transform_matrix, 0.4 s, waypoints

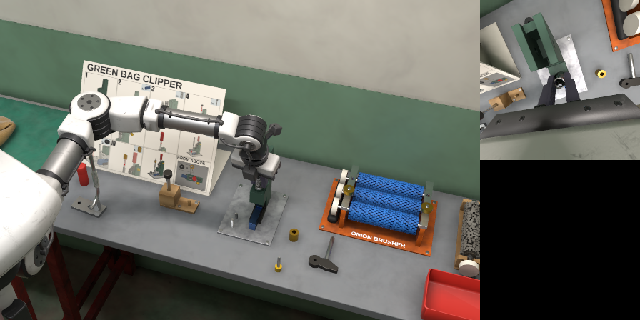R 818 -187 137, 29 6 -95, 16 -99 -1, 18. Base. Camera -159 -794 1291, 60 41 -69, 57 -82 1
matrix: 0.943 0.162 0.292 0.818 0.152 -0.987 0.057 -0.187 0.297 -0.009 -0.955 0.137; gripper: 0.018
base: 0.000 0.000 0.000

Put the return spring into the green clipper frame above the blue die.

matrix: 0.943 0.161 0.290 0.818 0.151 -0.987 0.057 -0.187 0.295 -0.010 -0.955 0.135; gripper: 0.032
